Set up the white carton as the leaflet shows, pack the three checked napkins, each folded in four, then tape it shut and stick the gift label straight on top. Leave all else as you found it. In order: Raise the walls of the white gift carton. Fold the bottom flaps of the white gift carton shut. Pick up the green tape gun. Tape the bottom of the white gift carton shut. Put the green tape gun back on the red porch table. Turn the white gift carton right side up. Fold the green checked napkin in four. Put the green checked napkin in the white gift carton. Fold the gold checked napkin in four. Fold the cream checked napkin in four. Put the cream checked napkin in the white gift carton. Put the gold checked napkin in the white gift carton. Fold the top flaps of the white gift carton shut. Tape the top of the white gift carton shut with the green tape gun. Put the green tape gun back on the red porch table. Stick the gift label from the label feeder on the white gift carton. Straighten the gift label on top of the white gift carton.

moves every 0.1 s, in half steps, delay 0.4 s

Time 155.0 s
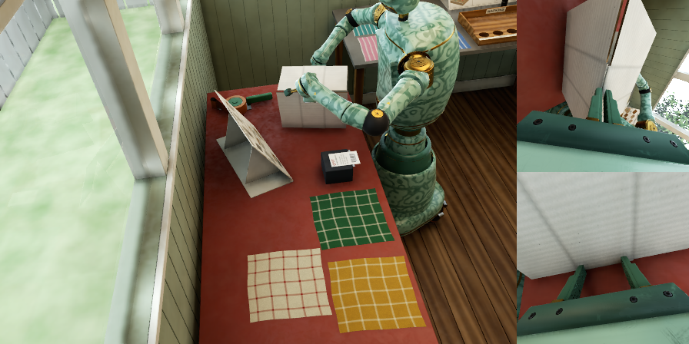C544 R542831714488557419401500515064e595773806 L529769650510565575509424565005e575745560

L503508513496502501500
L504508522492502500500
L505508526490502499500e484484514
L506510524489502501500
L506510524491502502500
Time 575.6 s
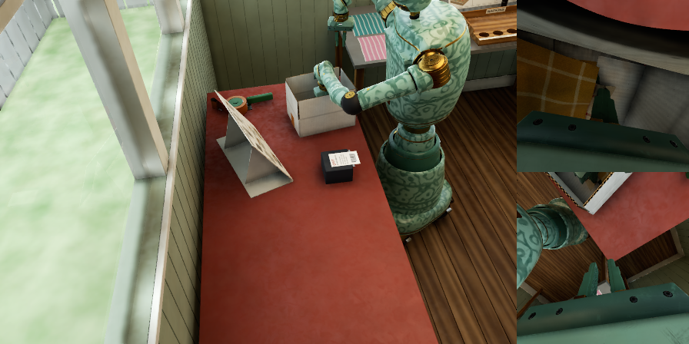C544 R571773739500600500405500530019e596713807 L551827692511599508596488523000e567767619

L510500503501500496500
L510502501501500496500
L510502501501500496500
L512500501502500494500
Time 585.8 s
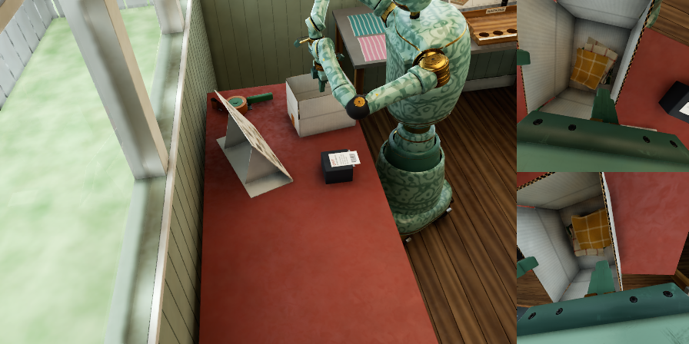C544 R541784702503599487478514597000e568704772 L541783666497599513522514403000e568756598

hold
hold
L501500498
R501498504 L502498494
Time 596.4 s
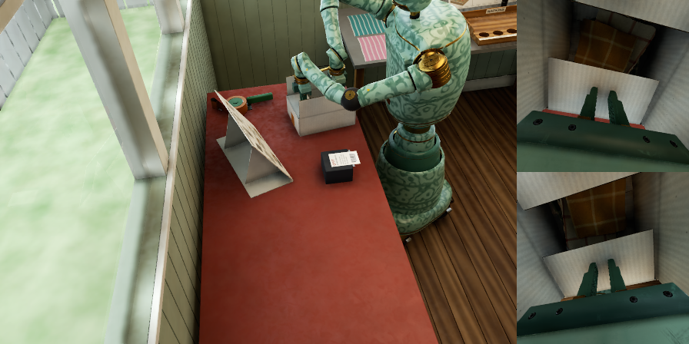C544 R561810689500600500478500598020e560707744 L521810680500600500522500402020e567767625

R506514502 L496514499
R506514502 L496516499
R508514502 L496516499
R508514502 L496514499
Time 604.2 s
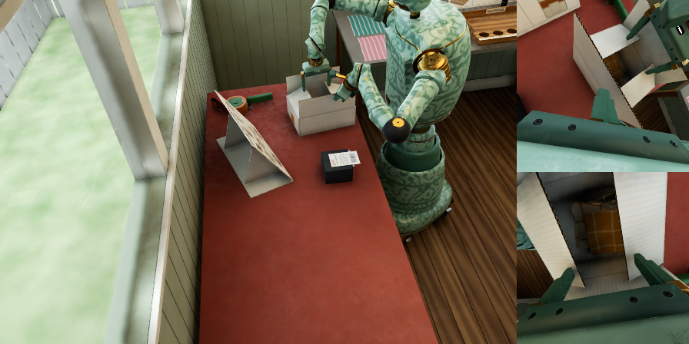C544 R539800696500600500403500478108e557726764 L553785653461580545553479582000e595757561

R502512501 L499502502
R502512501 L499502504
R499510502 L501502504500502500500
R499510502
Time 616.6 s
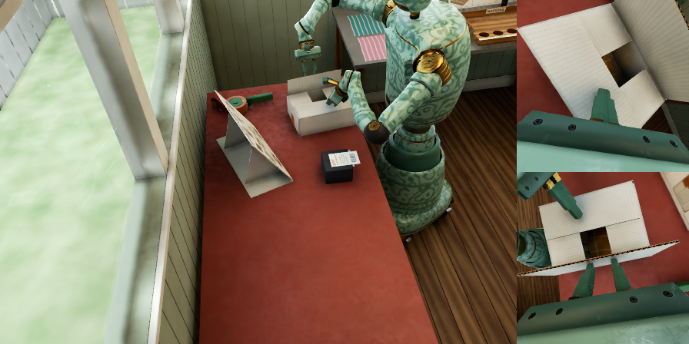C544 R534791706508591460402500480030e568735789 L548806676461580545554480582000e583774580

R504504485
R502506486
R502508486
R504508487
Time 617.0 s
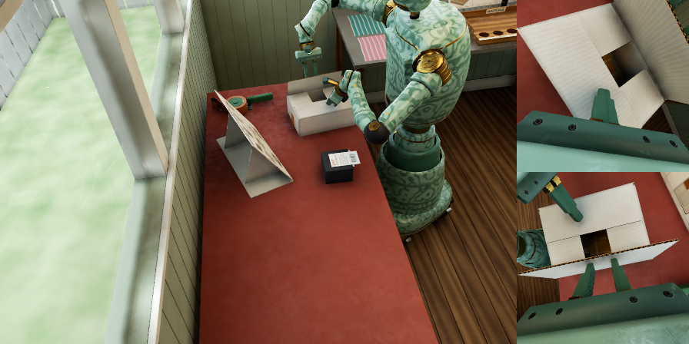C544 R534792703508592460402500480030e567735787 L548806675461580545553480582000e583774580

R504508487
R504508487
R504508487
R503508488
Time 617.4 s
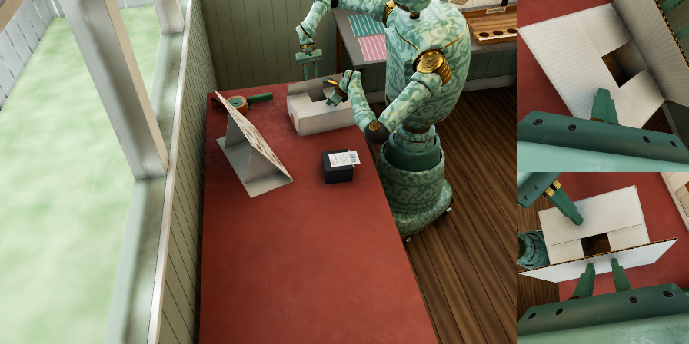C544 R535793701508591460402500480030e566735786 L548806675461580545554480582000e583774580

R503508488
R503510488
R503510488
R503512488
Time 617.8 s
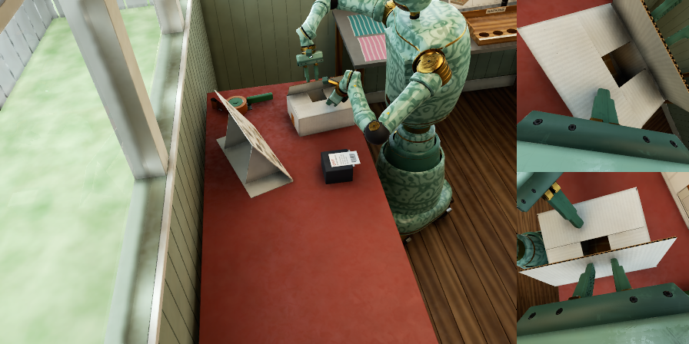C544 R535794699508591460402500480030e565735784 L548806675461580545554480582000e583774580

R503512488
R503512490
R503512490
R503512490
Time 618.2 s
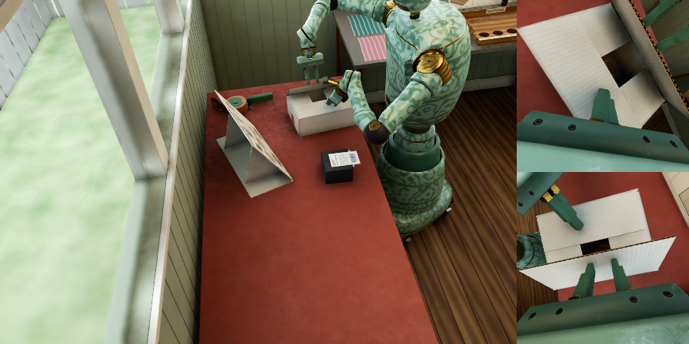C544 R535795697508591460402499480030e564736783 L548806675461580545554480582000e583774580

R503512490
R502514492
R502514492
R502514492
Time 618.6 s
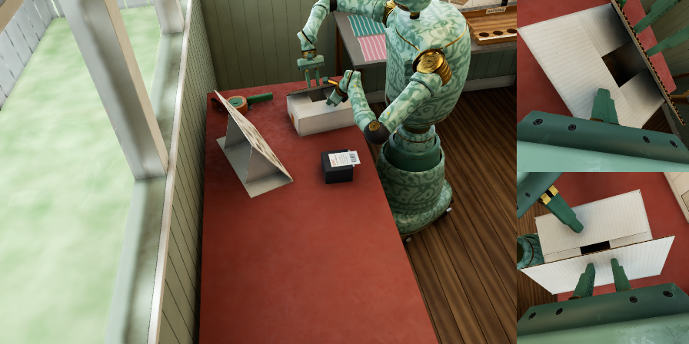C544 R536797695508591460402500480030e563737782 L548806675461580545554480582000e583774580

R502514494
R502514494
R502514494
R502516494
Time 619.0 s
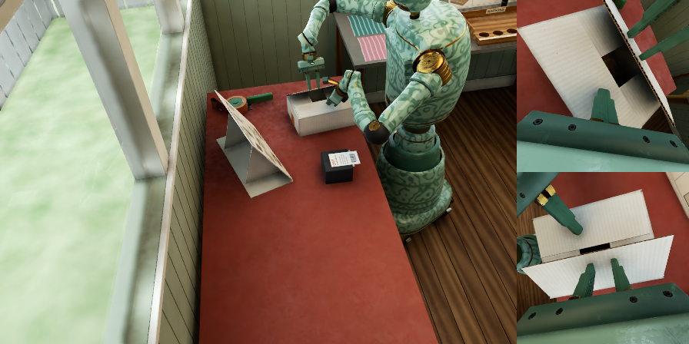C544 R536799693508591460402500480030e563738781 L548806675461580545554480582000e583774580

R501516496
R501514496
R501516496
R501518496
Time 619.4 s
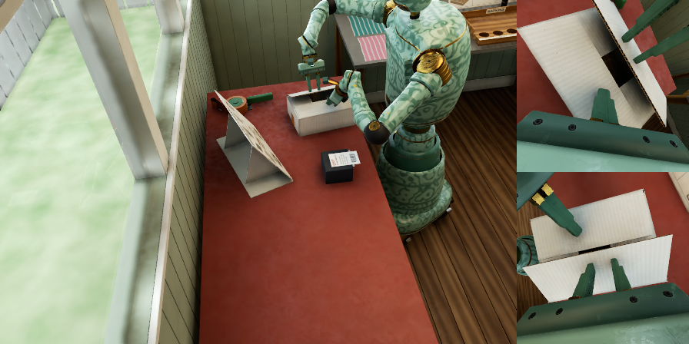C544 R536801692508591460402500480030e562739780 L548806675461580545554480582000e583774580

R501518496
R501516498
R501516498
R501516498
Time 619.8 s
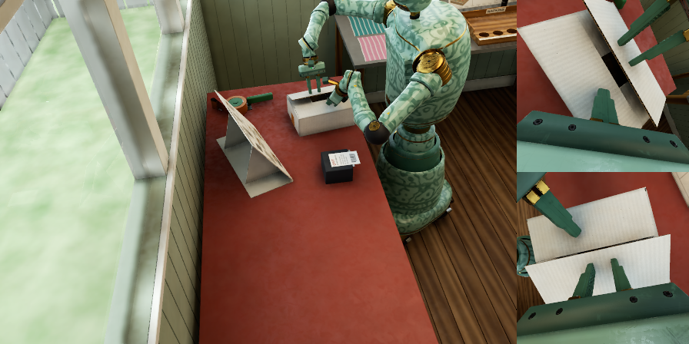C544 R537803691508591460402500480030e562741779 L548806675461580545554480582000e583774580

R500516500
R500516500
hold
hold
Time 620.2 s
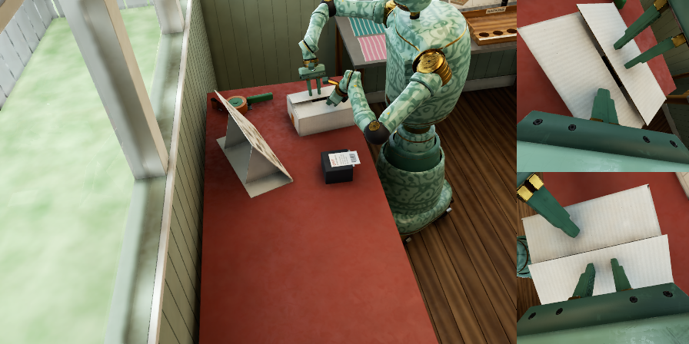C544 R537806691508591460402500480030e561742778 L548806675461580545554480582000e583774580

hold
R500506500
R500510500
R500510500
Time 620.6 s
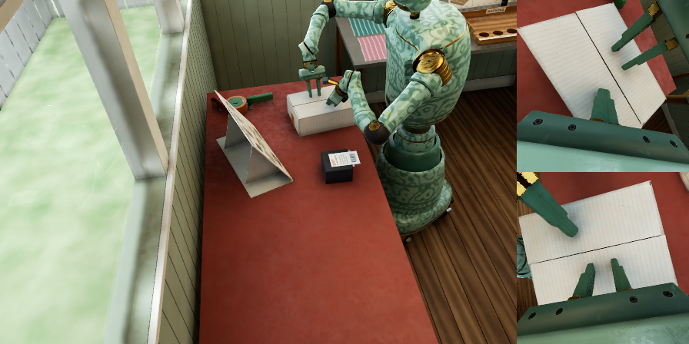C544 R537807690508591460402500480030e561743778 L548806675461580545554480582000e583774580

R500512500
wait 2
L503508503499498498513
L508506508498498499525
L511506513
R497512503502500501500 L503510505496498499515
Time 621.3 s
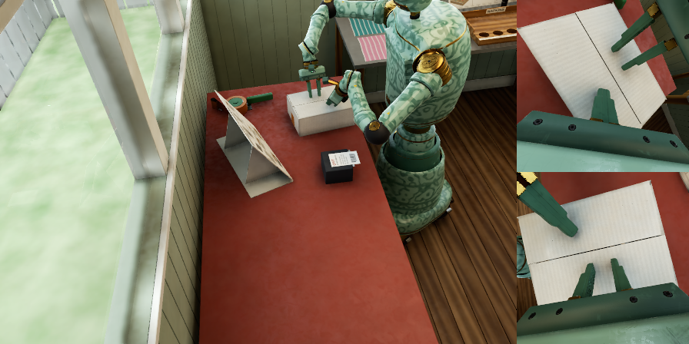C544 R537808690508591460402500480030e561743778 L548806675461580545554480582000e583774580

L504510507
L502510507496498499514
L505510512
L504512509499498498513
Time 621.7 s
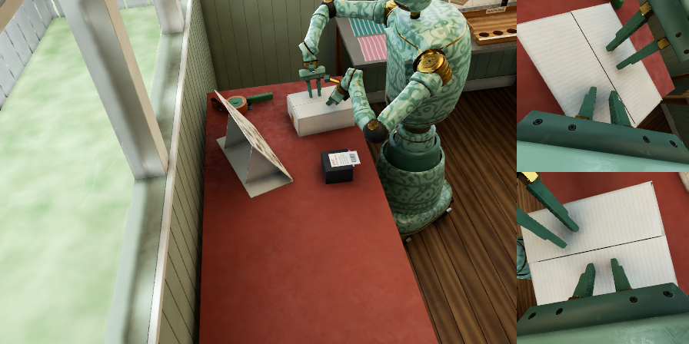C544 R537808690508591459402500480029e561744778 L550806677460580545553481582024e582775582

L507510512501498498500
L504512509499498498514
L507510512499498496500
L504512509499498498513
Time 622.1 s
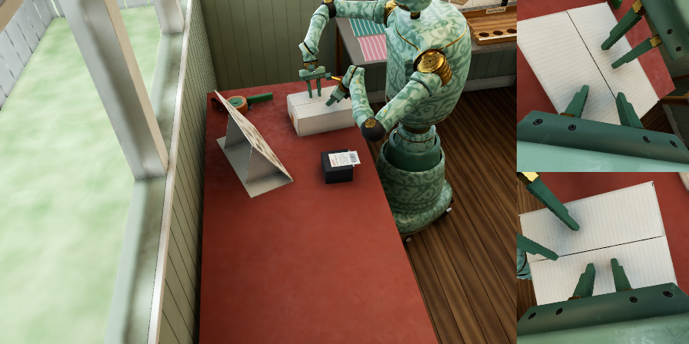C544 R537808690508591459402500480030e561744778 L551805679459581543552483583050e580774585

L507510512501498496500
L506510510501498496514
L509510513501498496500
L504512509
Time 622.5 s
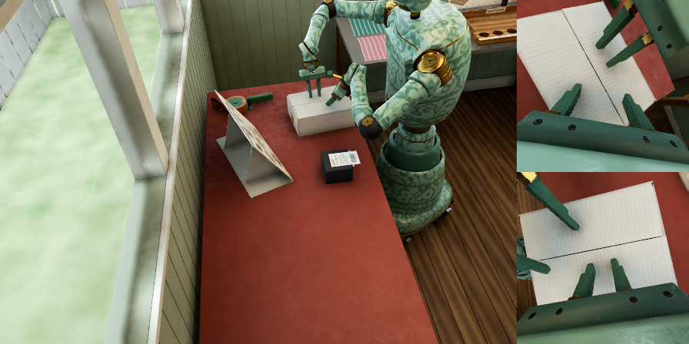C544 R537808690508591459402500480030e561744778 L552805682457581541551484585075e578774589

L506512510499498498500
L504516507496498499500
L504516507494498498500
L504518507494498498500
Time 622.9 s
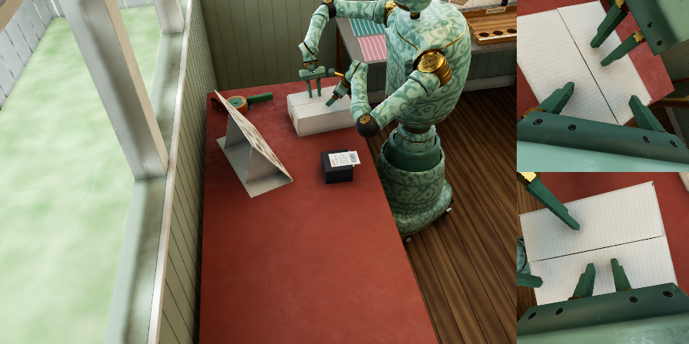C544 R537808690508591459402500480030e561744778 L554804685456581539550486585100e577775592

L504518507496500499500
L504518507496500499500
L504520507496498499500
L504520507496498499500
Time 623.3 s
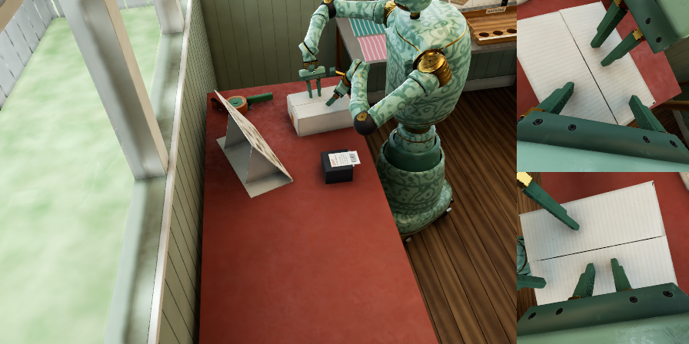C544 R537808690508591460402500480030e561743778 L554805685453581534549492587101e575774596

hold
hold
R499512504 L505518505
R503512505 L509518505 B502500500
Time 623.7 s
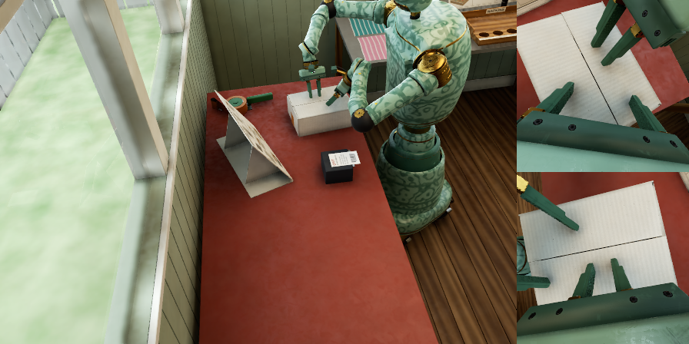C544 R537808690508591460402500480030e561743778 L554806685448581527547501588101e573773600

R511512505 L517518507 B506500500
R517512505 L523518507 B509500500
R521512506 L527518508 B510500500
R521512506 L527518508 B511500500
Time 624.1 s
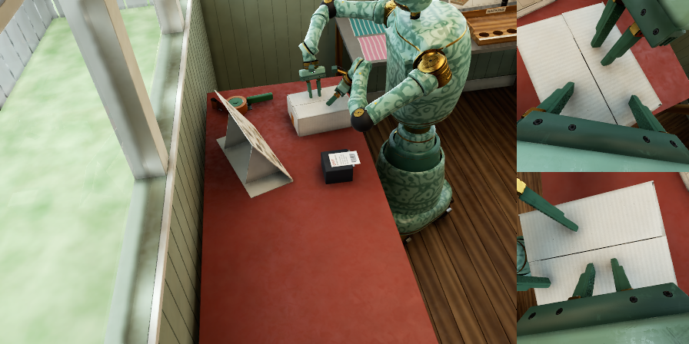C544 R537808690508591460402500480030e561743778 L554806685448581527547501588100e573774600

R521512506 L527518508500502494500 B511500500
R515512506 L521518506 B508500500
R509512505 L513518506 B505500500
hold
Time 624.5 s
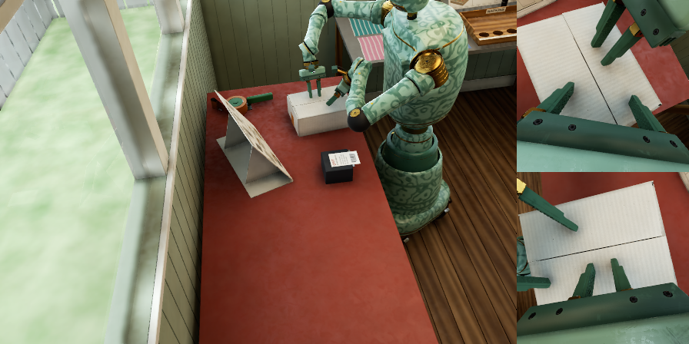C544 R537808690508591459402500480030e558743779 L554806685448581527547501588100e570774601

hold
hold
R497490503500500500500 L498500501500500500500
R497480503
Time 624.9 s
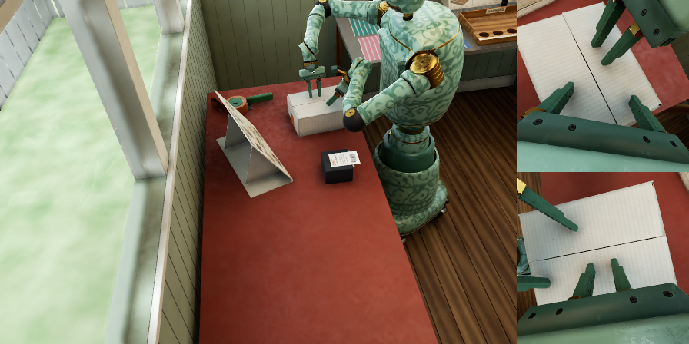C544 R537808690508591460402500480030e555743780 L554806685448581527546501589100e566774602

R499474504
R499474504500502500503
R483476510498514501500
R468480516498526501504
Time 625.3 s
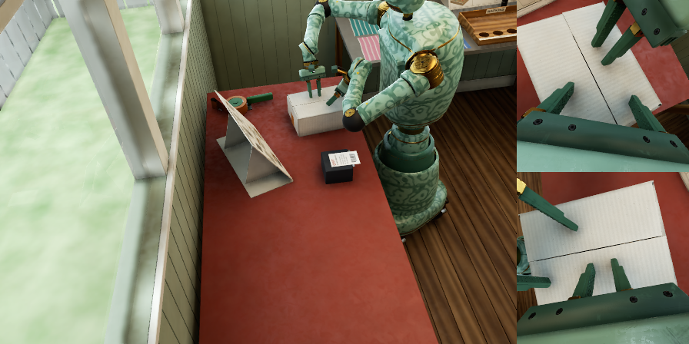C544 R537807690508591460402500480030e555743780 L554806686448581526546501589100e565774602

R464482517498532501500
R464482517498534501500
R465482519498532501500
R465482519497532503504
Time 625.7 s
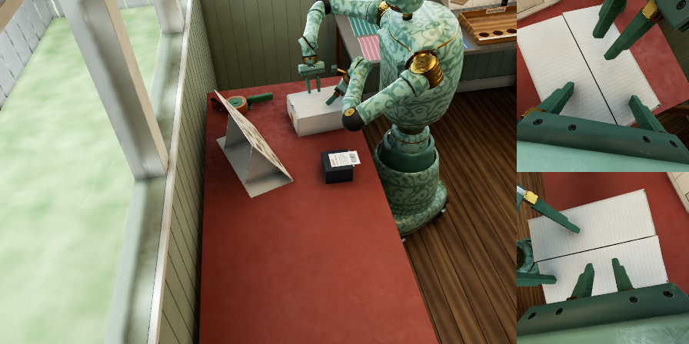C544 R535801692505591459401499485033e556740782 L553805686447581527546501589100e565774602

R464482519497532503500
R464482519498532501503
R464482519498532501500
R463486521498532501500
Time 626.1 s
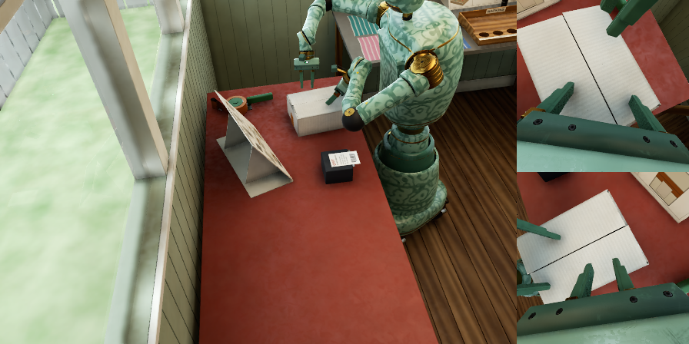C544 R527797695494590457400498510035e559737785 L553805686447581527546501589100e565774602

R456498525497532503500
R448510529497532503503
R446518530498530501500e500502500
R446518530498530501500
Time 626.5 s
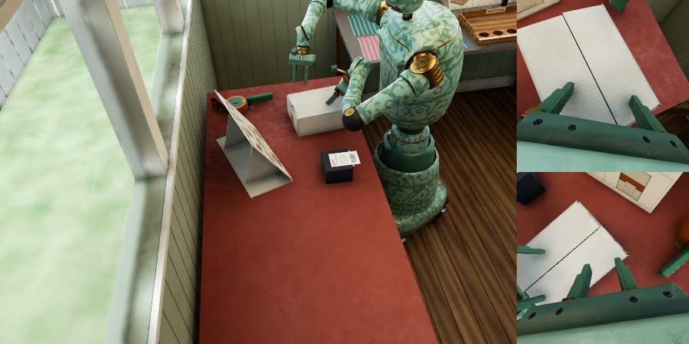C544 R519793700482589458406497534042e560734787 L553805686447581527546501589100e565774602

R445516532497530503500
R443518534497530503504
R445518532498530501500
R446518530498530501500
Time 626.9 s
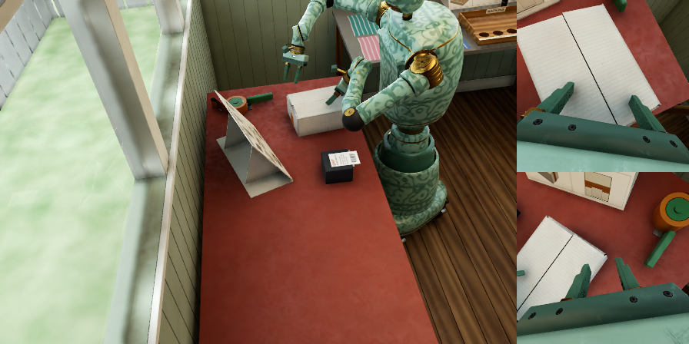C544 R508795706471588462417497556045e561734788 L553805686447581527546501589100e565774602

R445518532497532503500
R445518532497530503503
R445516532497530503500
R445516532499530502500
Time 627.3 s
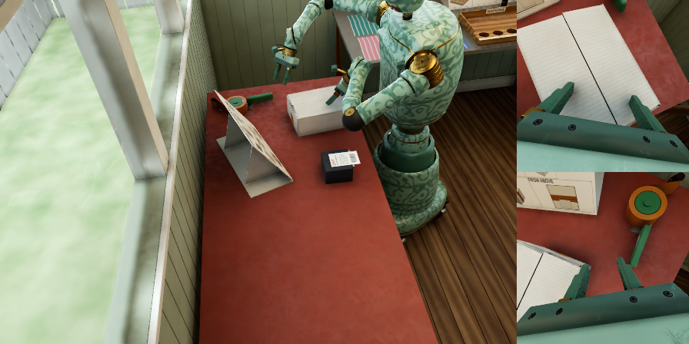C544 R495799713462587468433497574049e560737787 L553805686447581527546501589100e565774602

R447518533499530502500
R448518529497530503503
R455524519497524503500
R463528506499518502500e483512466
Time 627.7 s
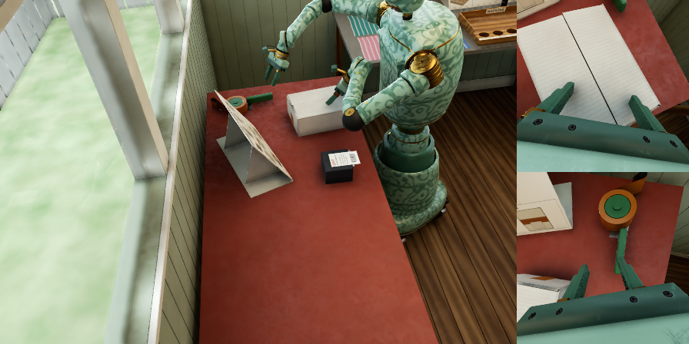C544 R483803720454585476452498588052e558739784 L553805686447581527546501589100e565774602

R467530499499518502500e482512462
R470530498499516502500
R482520499499508502500
hold
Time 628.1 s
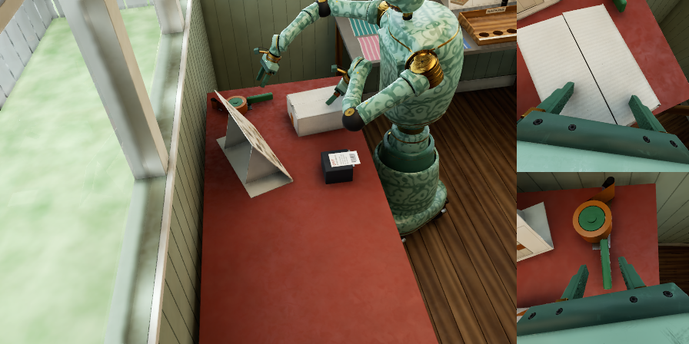C544 R472808726449585485472499596055e555742779 L553805686447581527546501589100e565774602

R501500498500500500500
hold
hold
R491526495500500500496 L502510499
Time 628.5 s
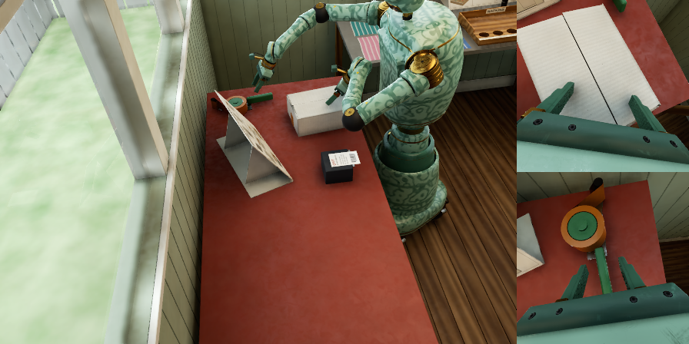C544 R465814726447584490482500598055e551745772 L553805686447581527546501589100e565774602

R484552491500500500491 L502512499
R480562488 L505514497499502498500
R482556489 L505512497
R490534493
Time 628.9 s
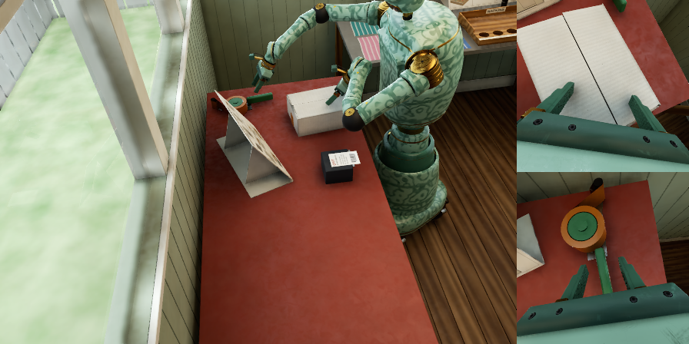C544 R465814726447584490482500598055e551745771 L553805686447581527546501589100e566774602

hold
hold
hold
R501500498
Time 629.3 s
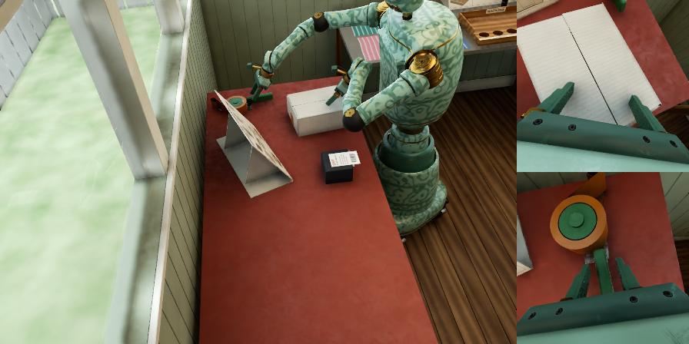C544 R462826724447584490482500598046e550754763 L553806686447580527547501588100e566774601

R499504498
R496508499
R496508499
R496508499
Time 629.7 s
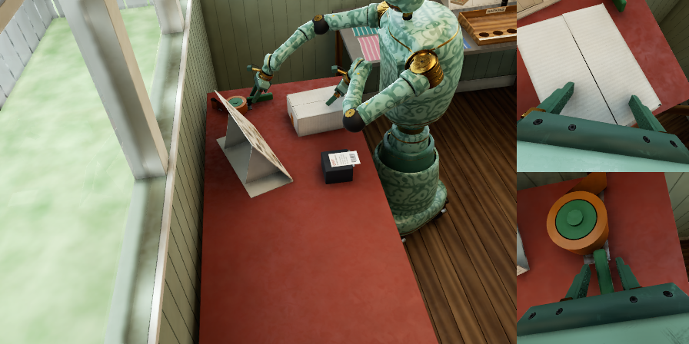C544 R461828724447584490482500598046e549755762 L553806686447580527547501588100e566775601

R494510498500498500500
R494510498
R497508497501500502497
R497508497
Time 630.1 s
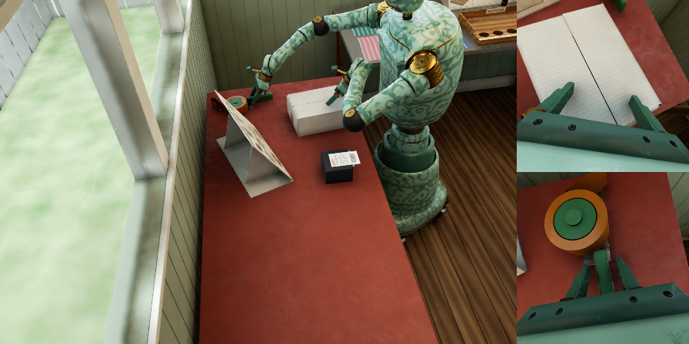C544 R460829723447584490482500598046e549756761 L553806686447580527547501588100e566775601

R494508498500500500500
R496508499
hold
R500500500
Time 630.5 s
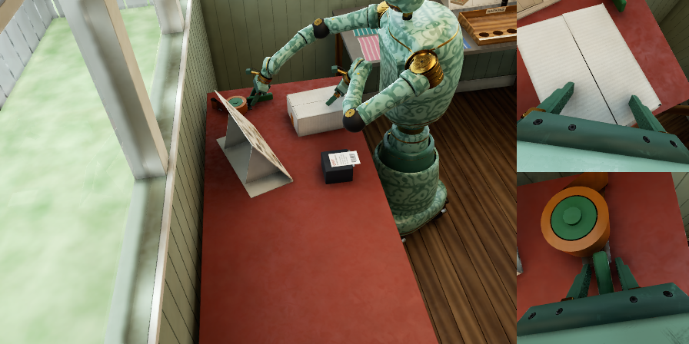C544 R459832723446584490481499598043e549758758 L553806686447580527547501588100e566775601

hold
hold
R500500500500500500481
hold
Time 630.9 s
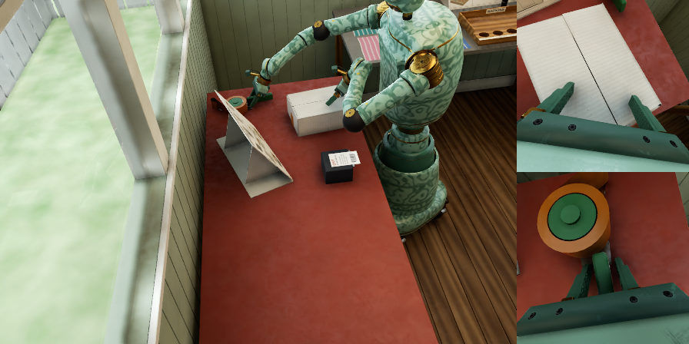C544 R459833723447584490481500598043e549760756 L553806686447580527547501588100e566775601

hold
hold
R500498500500500500488
hold
hold
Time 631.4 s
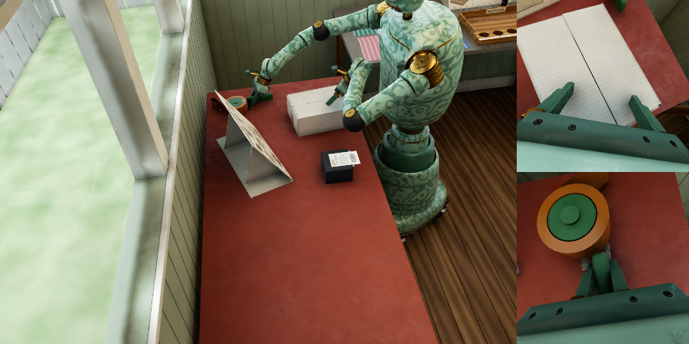C544 R458833723447584490481500598024e549760756 L553806686447580527547501588100e566775601

hold
R501498498500500500490
hold
hold
hold
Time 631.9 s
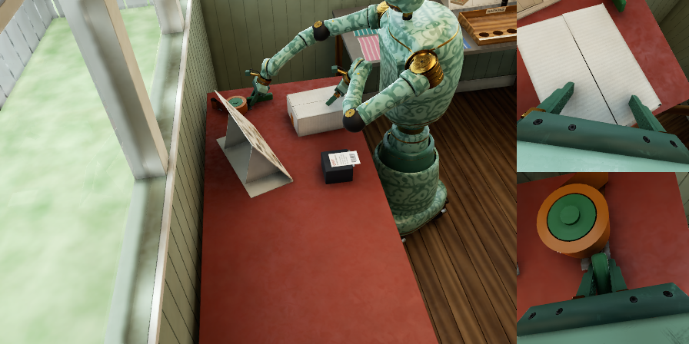C544 R458833723447584490481500598022e549760756 L553806686447580527547501588100e566775601

R502486501
R501474502
R498466501
R501462502
R507444504494502498500e499462533
R514428508491504493500e501452540
R516418509490506491500e504452538
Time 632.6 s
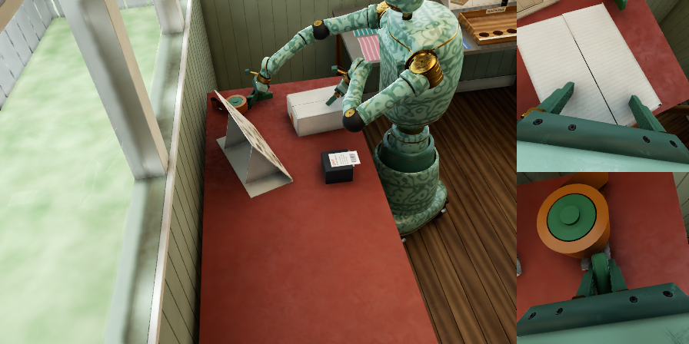C544 R459831723448585490481499598022e549758757 L553806686447580527547501588100e566775601

R516418509488506490500e507456533
R517418507488506492500e506458531
R519420507488506492500e506460529
R519436497485508487500
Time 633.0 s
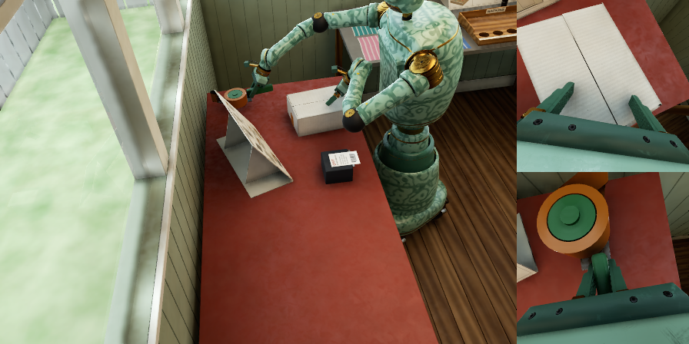C544 R460820724450586489483503598022e549751763 L553806686447580527547501588100e566775601

R521450485482510482500 L505510497497500497500
R522458479482512482500
R524458480482512484500
R524458480480512482500
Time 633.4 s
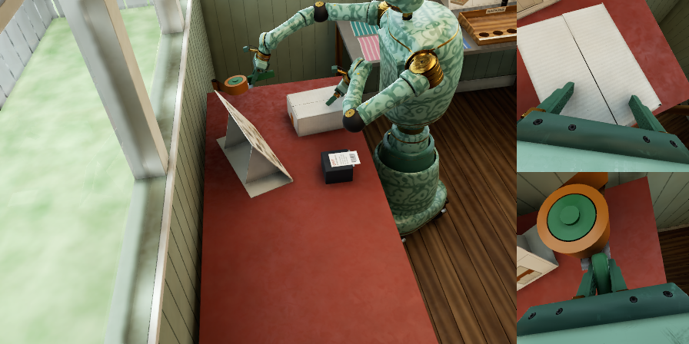C544 R464803726456589484488511599022e551742770 L553806686447580527547501588100e566775601

R522458479480510482500
R522458479480510482500
R524456480480512482500
R524456480480512482500
